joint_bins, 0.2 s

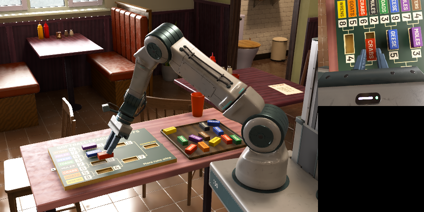R joints 40 51 -26 98 76 50 55, 454 -438 65, 51 9 -85, 18 -98 1, 24. Torso joints 436. Base. Camera 594 856 748, -24 -90 -37, -97 26 -1

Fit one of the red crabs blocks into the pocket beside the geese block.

125 131 130 123 128 126 132 0 128 128 128 128
